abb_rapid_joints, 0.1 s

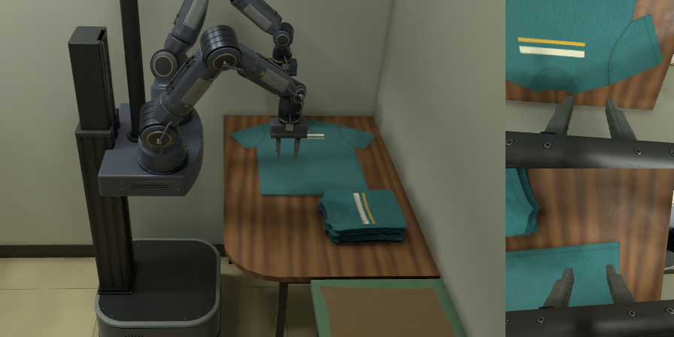R joints -4 32 10 105 -32 53 -55, 447 -147 158, 0 0 -100, -100 0 0, 44. L joints -18 28 -23 103 -20 52 99, 453 261 177, 0 11 -99, -100 1 0, 44. Torso joints 527. Base. Camera 253 -1679 1163, 5 82 -57, 100 -4 3
T_ROB_R: MoveAbsJ [-3.7,32.1,10.4,104.8,-32.2,52.6,-55.3], vmax, fine, tool0;
T_ROB_R: g_MoveTo 44.3;
T_ROB_L: MoveAbsJ [-18.1,27.7,-23.4,102.9,-19.9,51.7,99.4], vmax, fine, tool0;
T_ROB_L: g_MoveTo 44.0;
Set_torso [526.5];
Set_base [0.0,0.0,0.0];

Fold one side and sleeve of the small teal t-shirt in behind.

T_ROB_R: MoveAbsJ [-3.8,33.9,9.7,105.1,-33.2,50.5,-54.4], vmax, fine, tool0;
T_ROB_L: MoveAbsJ [-16.0,29.0,-23.3,103.4,-19.3,49.0,97.9], vmax, fine, tool0;
Set_base [0.0,-0.1,0.0];
